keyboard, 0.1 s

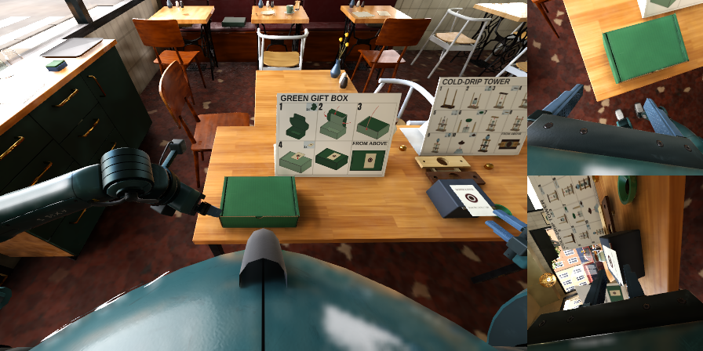R 660 528 281, 0 34 94, 1 94 -34, 30. L -161 423 273, 19 92 35, 87 1 -49, 108. Base. Head 0 50. Camera 618, 0 77 64, 100 0 0

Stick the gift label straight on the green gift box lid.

R> f1 w4
